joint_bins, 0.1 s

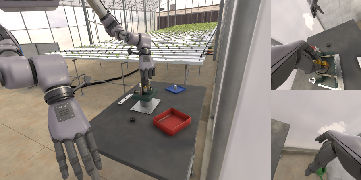R joints 29 -15 54 160 48 -168, 623 -6 134, 0 0 -100, 100 0 0, 96, tips 15 -12 123, 26 105 124, 5 106 125, -16 106 122, -40 102 103. L joints -21 37 109 51 -50 -28, 361 378 137, 0 0 -100, -84 54 0, 16, tips 15 -31 124, 22 -62 126, 5 -62 126, -11 -40 66, -27 -38 59. Torso joints 700. Camera 928 -34 412, -77 48 -41, 56 83 -8

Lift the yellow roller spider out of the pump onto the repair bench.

128 128 128 128 128 128 255 128 128 128 128 128 128 128 128 128 128 128 128 128 128 128 127 131 132 128 127 132 1 128 128 128 128 129 128 128 128 128 128 128 128 128 128 128 128
